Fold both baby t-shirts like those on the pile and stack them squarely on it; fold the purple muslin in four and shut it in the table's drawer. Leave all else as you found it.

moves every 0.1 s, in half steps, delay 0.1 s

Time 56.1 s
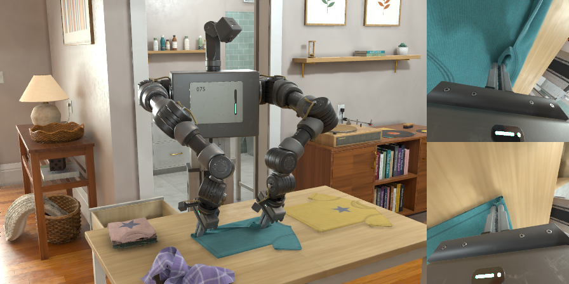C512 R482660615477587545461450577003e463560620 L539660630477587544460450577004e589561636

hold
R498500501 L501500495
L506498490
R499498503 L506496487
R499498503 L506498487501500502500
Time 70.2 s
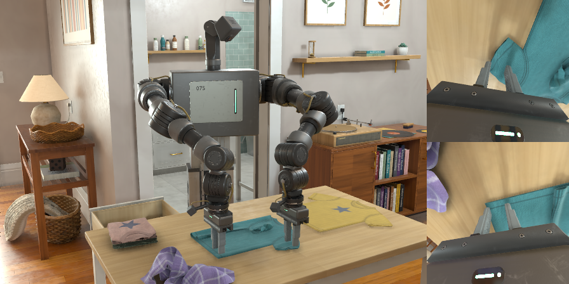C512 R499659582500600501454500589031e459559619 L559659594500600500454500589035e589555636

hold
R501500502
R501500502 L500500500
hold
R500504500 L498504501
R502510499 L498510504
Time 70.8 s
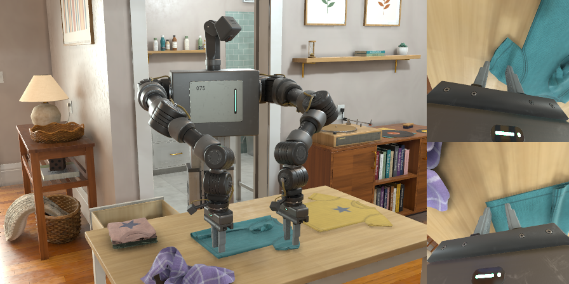C512 R499658582500600501454500589031e459559618 L559659594500600500454500589035e589555636

R502516499 L497516507
R501518497 L497518507
R501516497 L499516505
R502508499 L499508503
hold
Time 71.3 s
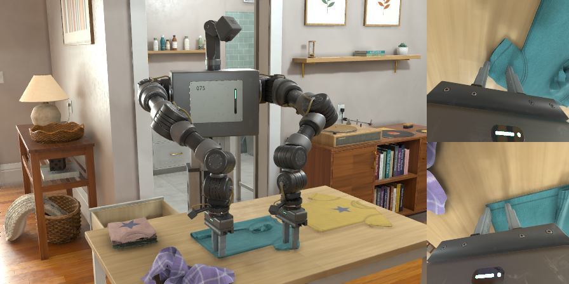C512 R499662582500600501454499589031e461562619 L558662595500600500454500589035e589557636

hold
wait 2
R500502500 L500502500
R500504500 L500504500
R500506500 L498506501
R500506500 L498506501
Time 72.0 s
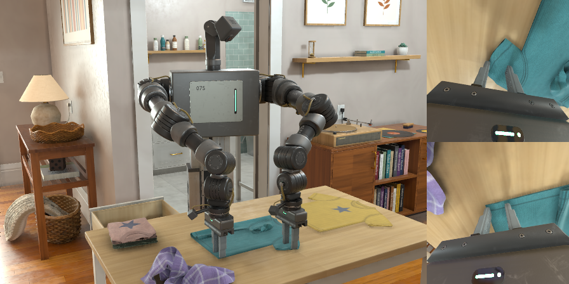C512 R500663582500600501454499589031e461562620 L558662595500600500454500589035e589558636

R500508500
R500508500 L500506500
hold
L500508500
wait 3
R500506500
L500506500
hold
hold
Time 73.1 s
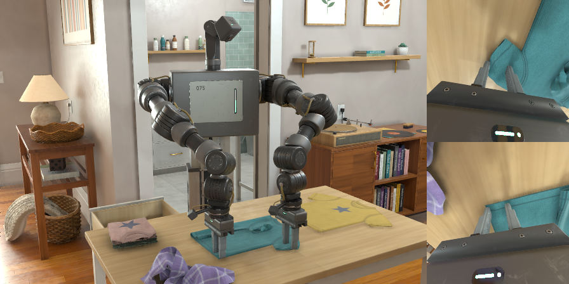C512 R499663582500600500455500589031e462563620 L558663595500600500454500589035e588558636

R500506500500500500495 L499506503502500499494
R499506503 L498506504
R498506504500500500490 L497508507503500501490
R498506504 L497508507501500502500
R498508504500500500496 L497506507501500502493
R497506507 L498506508
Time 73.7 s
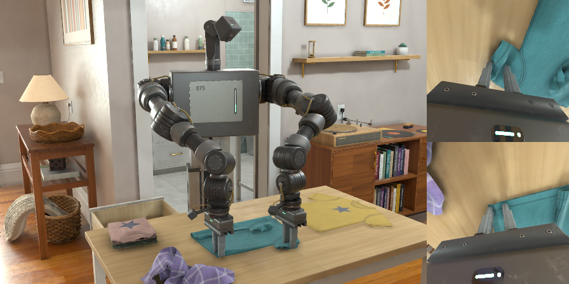C512 R499663582500600500455500589021e461563620 L558663596500600500454500589025e588558636

R497506507500500500495 L497508507502500499496
R496506505 L497508507
R496508505500500500497 L495506508500500500495
R494506506 L496508509
R496506505500500500497 L498508508501500502497
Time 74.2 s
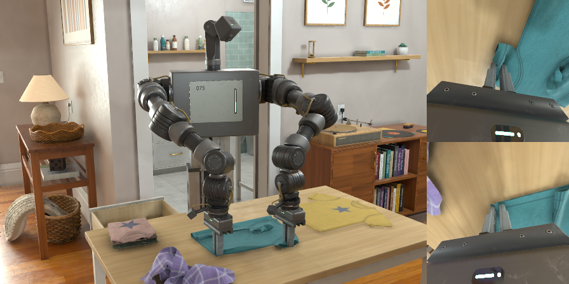C512 R499663584500600500455500589009e459562619 L557663597500600500454500589010e589558636

R497508507 L495506508
L495506508
R496506505
L498508504
hold
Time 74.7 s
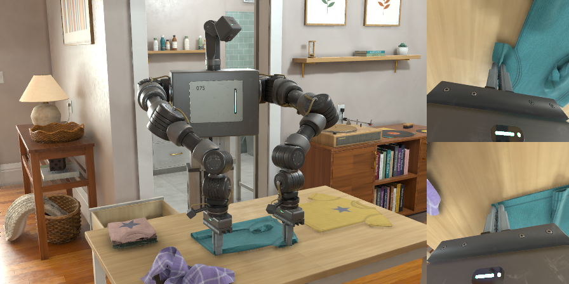C512 R498663585500600500455500589004e457562618 L557663598500600500454500589004e590558636

R498508501 L499506503
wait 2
L498508501502500499500
R498506501
hold
R498508501 L498506501
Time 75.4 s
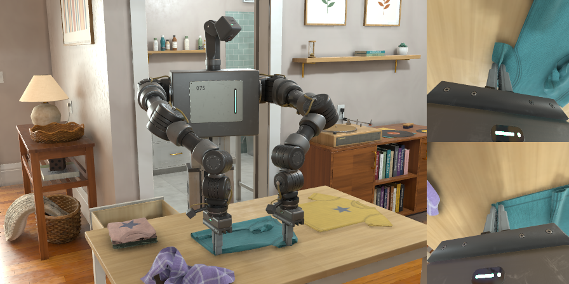C512 R498663585500600500455500589004e457562618 L557663598500600500454500589004e589558636

hold
hold
hold
L498508501
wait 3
L498506501
hold
hold
L498508501
hold
R498506501
L498506501
R498508501
hold
L498508501
hold
hold
L498506501
hold
L498508501
hold
hold
L498506501
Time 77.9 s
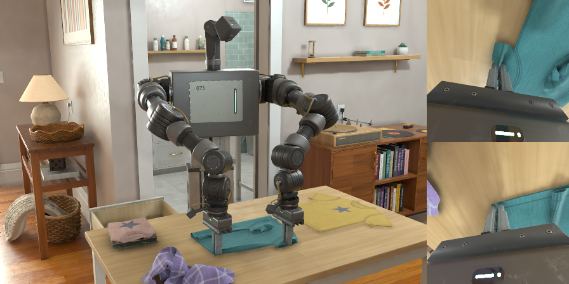C512 R498663585500600500455500589004e457562618 L557663598500600500454500589004e589558636

hold
L498508501
hold
hold
hold
L498506501
hold
hold
L498508501
hold
R498506501
hold
R498508501 L498506501
hold
hold
L498508501
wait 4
R498506501 L499502503
R498504501 L498496504
R498498504 L495484508
R496494505 L493472511
R495488508499498498500 L491462517497500499500
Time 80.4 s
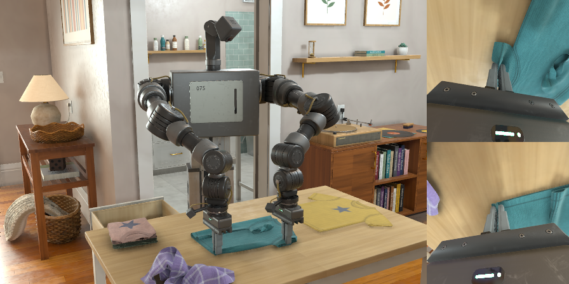C512 R498662585500600500455500589004e457561618 L556661599500600500454500589004e590557636

R495484508 L491460520
R495484508495500496500 L488462523493502497500
R495486508491500496500 L488464526490500494500
R494488510488500496500 L485468530489500493500
R494488513487500494500 L482470532487500494500
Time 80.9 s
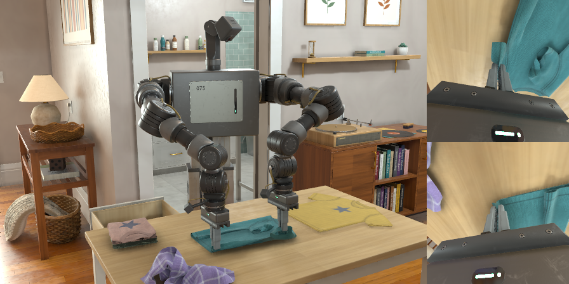C512 R497659587502600496454505589004e451558617 L553652605503600495454506589004e594551637

R494490513488500491500 L481474535487500494500
R494490513488500491500 L482478536487500494500
R493492511487500494500 L482480536489500493500
R492492514487500494500 L481484539489500493500
R492494514487500494500e477498497 L480488540489500493500e472486491
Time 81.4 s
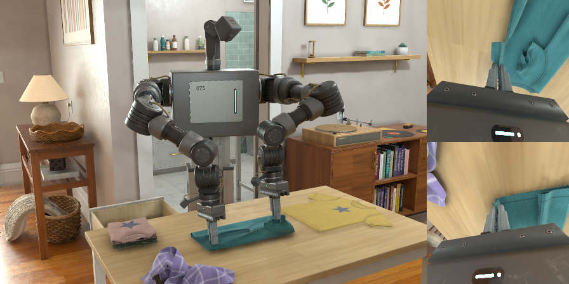C512 R495657590508598485455517587004e440556615 L549645613508598484455518588004e594546637

R492496514487500494500e468498498 L481494542487500494500e467490487
R492498514487500494500 L480498540487500494500
R493500516489500493500 L480502540487500494500
R495500515489500493500 L478504541489500493500e435498485
R492502514487500494500 L480508540489500493500e422488486
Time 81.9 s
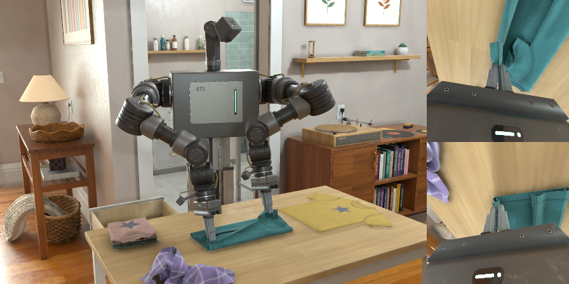C512 R494656593514596474456529585004e433556615 L544644623513595473457530585004e585545634

R492502514486500492500 L479510538486500492500e408492487
R492504514486500492500 L481516539486500492500e404502492
R496506512486500492500 L483522538486500492500e395510495
R494510510484500493500 L485528534486500492500e400524499
R494510510487500494500 L487530529490500494500e417534505
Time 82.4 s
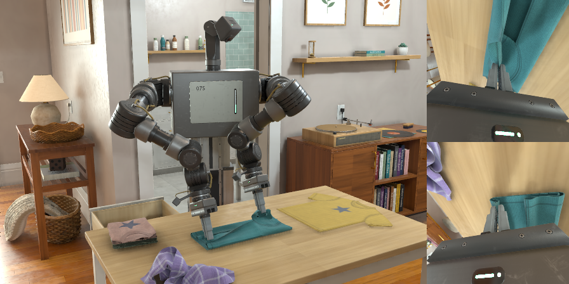C512 R492657597520591463458542581004e427558615 L539648633519590462459543581004e564545632

R494510510491500496500 L487534524492500495500
R496514509493500497500 L489536521493500497500
R499508503 L492530514493500497500
R498510504496500498500 L496526512
R499506503 L498516508
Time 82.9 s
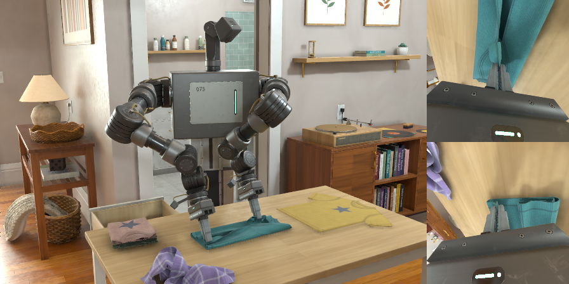C512 R491659598522588457460548578004e424563616 L536656638522587456460549578004e548554633

L498508504499500498500
hold
hold
hold
R500498500501500502496 L501500502501500502500
R499498503503500501508 L500498504504500502508
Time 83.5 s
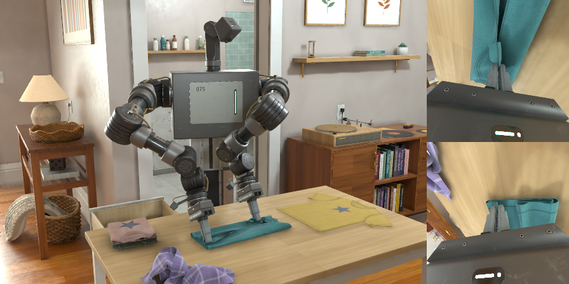C512 R491660599523587456460549577004e423564616 L536658638523587456461550577004e545557634

R498496504504500502500 L499496505505500504500
R497494507507500503517 L497494507507500503516
R497492507508500505500 L496494509508500505500
R498494508507500503504 L498496508508500505505
R497496507507500503500 L500498507507500503500
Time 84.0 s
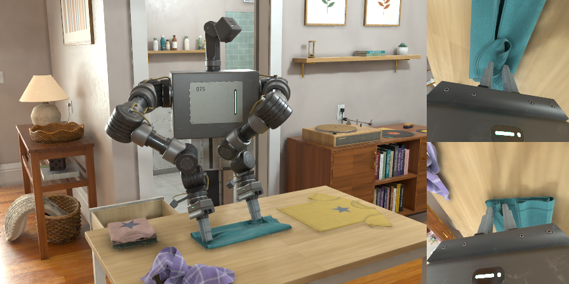C512 R490659600521589460459545579021e424562616 L535657640521589459459545579020e549555633

R499496505 L499498505
L498498504503500501500
hold
R500500500 L500500500
hold
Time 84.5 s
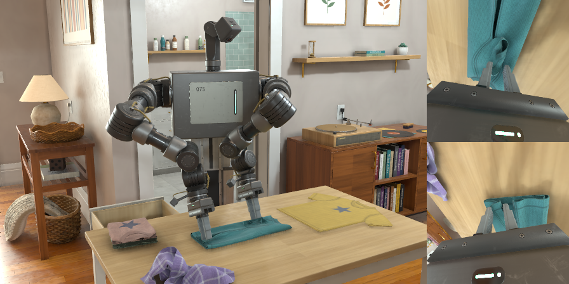C512 R490658601520591462458542580024e424561616 L535656641519591463459542581025e552554633

hold
hold
R495492508504500502500 L499492505504500502500
R491478517509500507500 L494480510509500504500
R489454525517498509500 L492458514516502507500
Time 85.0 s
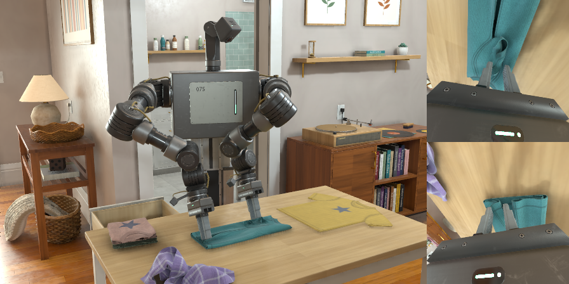C512 R489657601519591464458541581024e424560616 L535656641518591464458540581025e552554632

R489434528522494513506 L491438517522506510505
R490414518524486516500 L494418510527514510500
R493402509525476518511e515402498 L499406498528524509510e600402508
R498392497525472518500 L507396484528530509500e607396520
R502386487523470519504 L512390474527530510504
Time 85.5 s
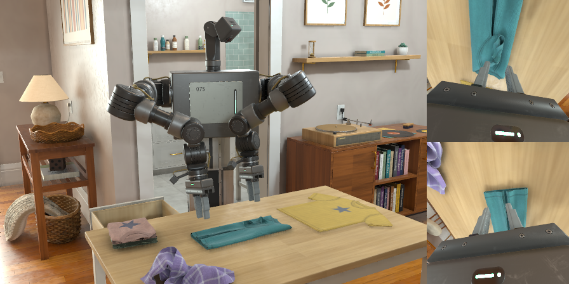C512 R487639606510598482445521581035e426544615 L534638643509598481466521592035e568537632

R507386480522470517500 L518392464526528508500
R510394473520474514500 L521400457523526507500
R509418472515480510500 L520422463517520506500
R506448478509488507500 L514448473512512504500
R502476487505494504500 L507476484
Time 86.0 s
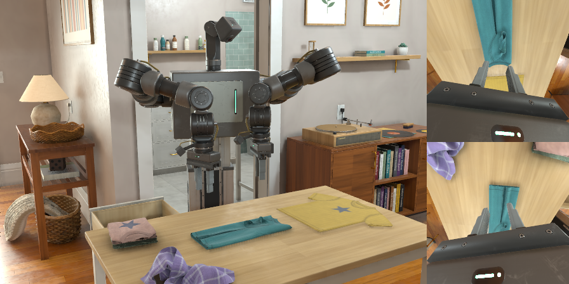C512 R489615600501600499428502569039e432524617 L538615635500600498486502599039e590518641

R500492496
hold
L500500500
hold
R499500505500498500500 L500500496500502500500
R492502514497496499500 L496502486500506500500
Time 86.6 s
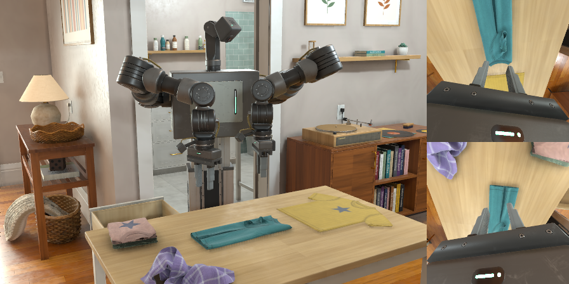C512 R489613599499600500427500568039e435522618 L539613633500600500487500599039e592516642

R481504527495490499500 L490508471500512500500
R468508544489482497500 L480514451500518500500e472508489
R460512559486474497500 L471520436500526500500e460512484
R456518566485468498500e449494507 L467524424500532500500e448516480
R457522568485466498500 L464526424500534500500
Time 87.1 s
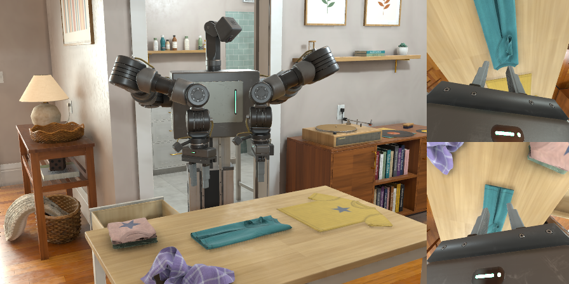C512 R484614607501600494419505559039e427522618 L536615624500600501499499600039e588518640

R462524565482466497500 L465528425498534501500
R468526556482466497500 L462532432498536501500
R475528548482464497500 L458534441498536501500
R481530535485464498500 L454534450497536499500
R487532524484466496500 L452536459498536501500
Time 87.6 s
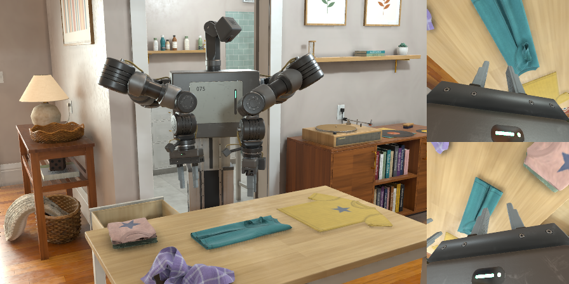C512 R475620622508598480406514531039e419524618 L527622607500600501528499596039e573524635

R494534513483466499500 L450538467497536499500
R499536505480466502500 L451538476497536499500
R506538499480466505500 L449540481497536499500
R510540497479468508500 L449542484497536499500e442548497
R512546493479468508500 L448546487497536499500e443560499
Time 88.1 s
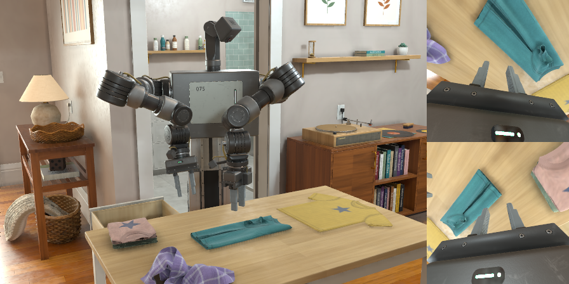C512 R473629625516594468401517500039e418534616 L515632599501600500556500583039e557531633

R515550491479468508500 L446548488497536499500e447558501
R520554486479468508500 L448548491497536499500e445556505
R524556481479466508500e504570500 L446550495497536499500e444560508
R528554476480468505500e490568503 L450548497497534499500e443562513
R530554475481472504500e479570508 L453548503497530499500e449560512
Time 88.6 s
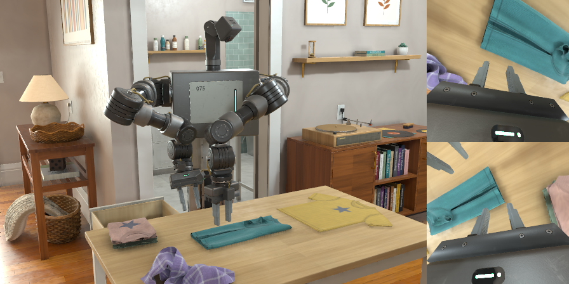C512 R478641622520588457405507471039e423549615 L502643596501600498579500561039e543545634

R527540475486478504500e477558509 L463534504497524499500e459544513
R519528482490486503500 L474526504499516498500e470530513
R512514488494492501500 L486514504500510500500e484518507
hold
R503498498 L500500500
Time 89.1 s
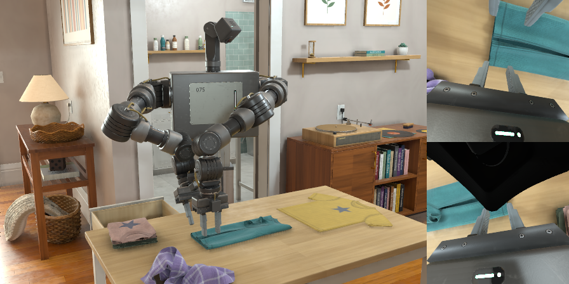C512 R483651617524584452411500455039e421562616 L493652597502600497589500546039e533556637

hold
hold
R502512499 L502510499
R502524499 L503522501
R503532501 L503532501
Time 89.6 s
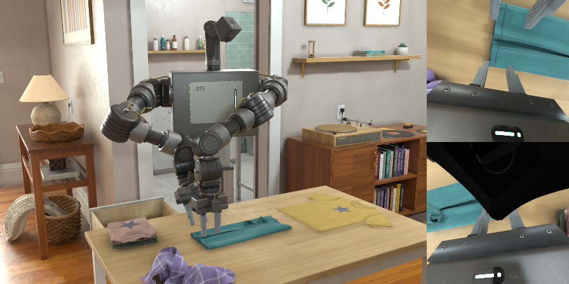C512 R483652617525584452411500454039e419564617 L494653597501600497589500545039e533558637

R503532501 L504532500e496534505
R504532500 L504532500497500499500
R504528500 L504530500
R503518501 L503520501
hold
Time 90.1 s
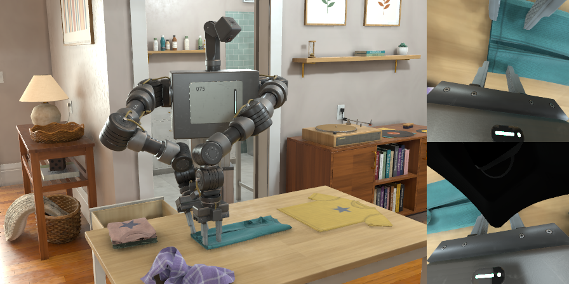C512 R484660616525584452411500455039e417570619 L494661597502600496589500545039e532564638

L500500500
hold
hold
R500502500
R500504500 L500502500
R500504500 L500506500
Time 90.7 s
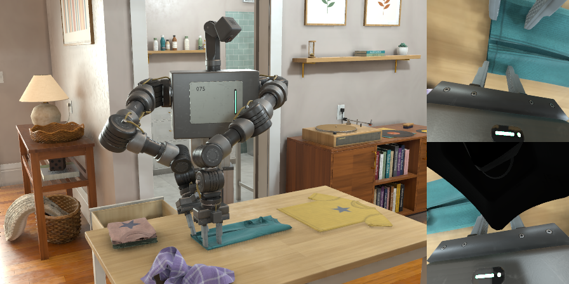C512 R484660617525584452411500454039e417571619 L495661597502600496589500545039e532564638

R500504500
R500506500 L500506500
R500506500 L500506500
R500506500
hold
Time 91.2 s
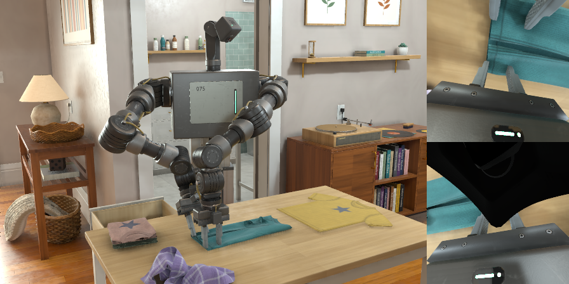C512 R484661617525584451411500455039e417571619 L494662597502600496589500545039e532565639

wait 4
L500506500
hold
hold
hold
R500506500502498499493 L501506502502500499493
R503506501 L504504502
R504504502501500502490 L504506502500500500490
R507506503501500502500 L507506503
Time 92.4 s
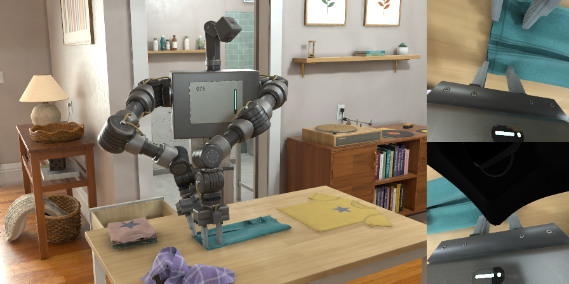C512 R484661617526584451411501454032e416572619 L495662597502600496589500546033e531565639

R508506502502500499493 L508506502500500500494
R507504503502500499500 L509506504
R505504504500500500496 L507504503502500499495
R507504503 L507506503
R508506502503500501495 L507506503500500500495
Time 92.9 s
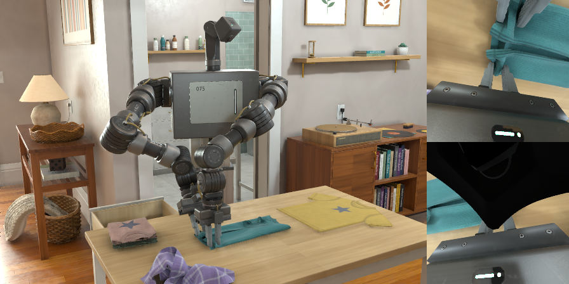C512 R485661617525584451411500454019e418572619 L496662598502600496589500546019e534564638

R508506502503500501500 L508506505
R507504503500500500495 L507506503500500500495
R507504503500500500500 L508506502
R507504503502500499497 L507506503502500499497
R507506503
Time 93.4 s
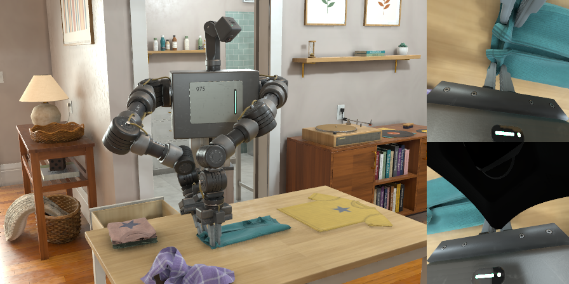C512 R487661618525583451411500454009e420573619 L497662598502600496589501546010e536564637

L504506502
hold
R503504501 L503506501
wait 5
R503506501
hold
L503508501
R503504501
L503506501
hold
